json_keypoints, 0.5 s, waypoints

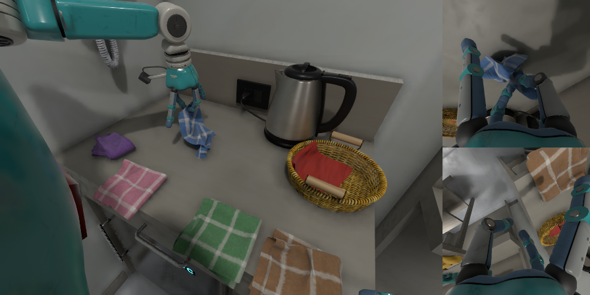R 354 -50 238, 26 22 -94, 74 57 34, 18, tips 0 -15 123, 96 0 109, 0 16 123, -96 0 109. L 413 526 221, 10 4 -99, -31 95 0, 0, tips 0 7 120, 81 0 120, 0 -6 119, -76 0 121. Base. Head 49 38. Camera 133 65 498, 52 59 -61, 75 -66 0
{"right": {"points": [322.4, -76.3, 350.2, 339.9, -60.6, 231.0, 368.0, -39.0, 244.0], "thumb": [0.0, -15.4, 123.0], "index": [95.7, 0.0, 108.6], "middle": [0.0, 15.7, 122.9], "ring": [-95.9, 0.0, 108.9]}, "left": {"points": [401.3, 521.8, 340.5, 410.3, 535.6, 221.2, 416.5, 516.6, 221.1], "thumb": [0.0, 6.9, 120.1], "index": [80.9, 0.0, 120.0], "middle": [0.0, -6.0, 119.3], "ring": [-75.6, 0.0, 121.4]}, "base": [0.0, 0.0, 0.000], "head": [0.850, 0.659]}

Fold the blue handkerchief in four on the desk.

{"right": {"points": [322.4, -76.3, 350.7, 340.1, -60.7, 231.5, 368.4, -38.8, 244.7], "index": [95.9, 0.0, 108.4], "middle": [0.0, 16.6, 122.7], "ring": [-96.2, 0.0, 108.6]}, "left": {"points": [374.7, 484.5, 383.2, 394.9, 496.8, 265.1, 405.7, 480.0, 266.9], "thumb": [0.0, -1.5, 115.1], "index": [84.5, 0.0, 117.4], "middle": [0.0, 6.4, 111.2], "ring": [-75.2, 0.0, 121.6]}, "head": [0.847, 0.660]}
